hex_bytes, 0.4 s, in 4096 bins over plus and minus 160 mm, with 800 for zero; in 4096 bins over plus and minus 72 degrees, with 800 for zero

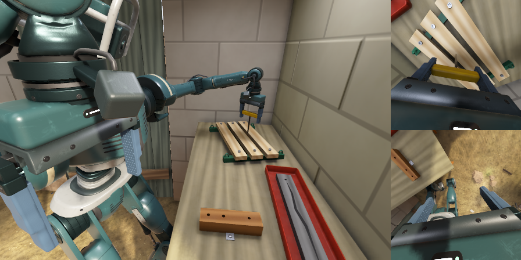R -116 161 171, 0 100 0, -42 0 -91, 110. L 274 324 872, 0 100 1, -65 -1 76, 89. Base. Camera 1322, 0 41 91, 100 0 0

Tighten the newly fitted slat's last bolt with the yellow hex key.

800800800800800800000AA34A67B180180432C470800800800
